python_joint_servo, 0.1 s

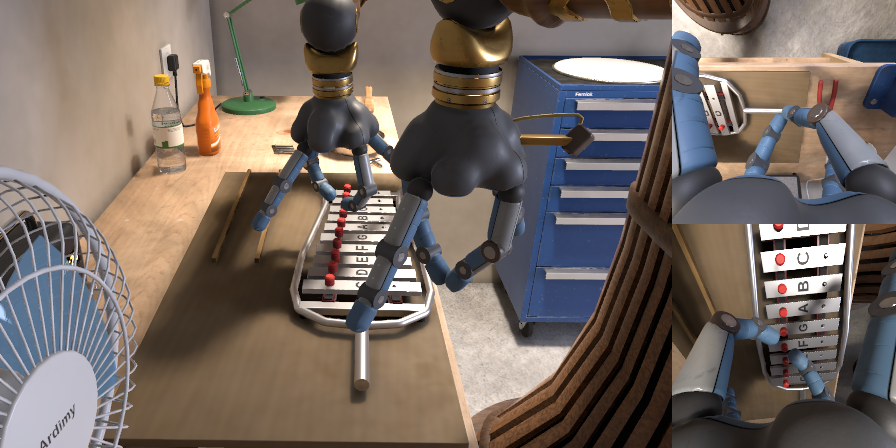R joints 20 67 -100 102 67 -88 -44, 541 54 103, -5 -4 -100, -62 79 0, 26, tips 0 -23 163, 146 0 158, 0 23 163, -146 0 157. L joints 90 78 -110 135 68 -85 4, 426 397 182, 0 -1 -100, -71 70 0, 0, tips 0 10 178, 132 0 168, 0 -7 178, -133 0 168. Torso joints 525. Base. Camera 534 932 499, 1 -90 -44, -100 -1 0
right.servo_j([0.349, 1.162, -1.750, 1.775, 1.176, -1.535, -0.761])
right.gripper.move(0.026)
right.move_thumb(0.000, -0.023, 0.163)
right.move_index(0.146, 0.000, 0.158)
right.move_middle(0.000, 0.023, 0.163)
right.move_ring(-0.146, 0.000, 0.157)
left.servo_j([1.570, 1.365, -1.912, 2.361, 1.182, -1.480, 0.061])
left.gripper.move(0.000)
left.move_thumb(0.000, 0.010, 0.178)
left.move_index(0.132, 0.000, 0.168)
left.move_middle(0.000, -0.007, 0.178)
left.move_ring(-0.133, 0.000, 0.168)
torso.move(0.525)
base.move(0.000, 0.000, 0.000)

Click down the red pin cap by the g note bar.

right.servo_j([0.408, 1.198, -1.725, 1.825, 1.216, -1.570, -0.784])
right.move_index(0.145, 0.000, 0.158)
right.move_ring(-0.147, 0.000, 0.157)
left.servo_j([1.491, 1.347, -1.904, 2.366, 1.174, -1.501, 0.144])
left.move_thumb(0.000, 0.007, 0.177)
left.move_middle(0.000, -0.003, 0.177)
left.move_ring(-0.137, 0.000, 0.165)
